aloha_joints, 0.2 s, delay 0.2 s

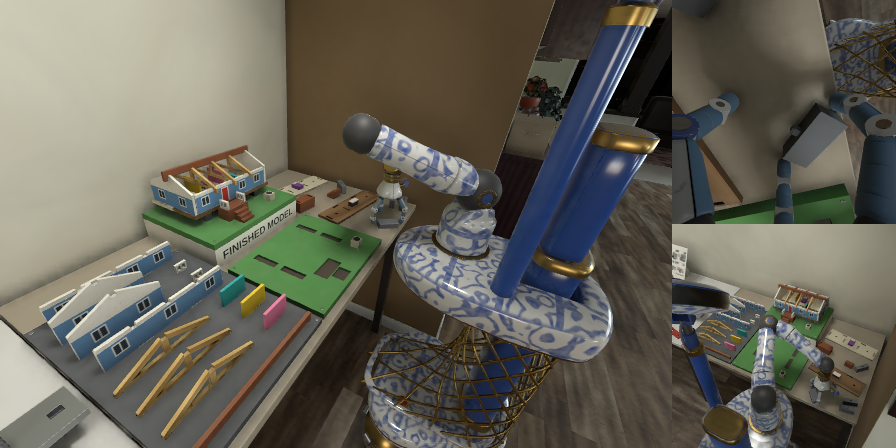R joints -32 68 -79 134 81 67 134, 343 -166 5, 0 0 -100, -62 78 0, 104, tips 0 -60 147, 52 30 147, -52 30 147. Torso joints 511. Base. Camera 52 821 558, 39 -77 -51, -87 -48 7
[-0.559, 1.186, -1.383, 2.332, 1.410, 1.178, 2.336, 0.73, 0.000, -0.060, 0.147, 0.052, 0.030, 0.147, -0.052, 0.030, 0.147, 0.511, 0.000, 0.000, 0.000]

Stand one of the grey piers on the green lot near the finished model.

[-0.556, 1.188, -1.375, 2.332, 1.419, 1.173, 2.330, 0.68, 0.000, -0.053, 0.147, 0.048, 0.028, 0.147, -0.048, 0.027, 0.147, 0.511, 0.000, 0.000, 0.000]
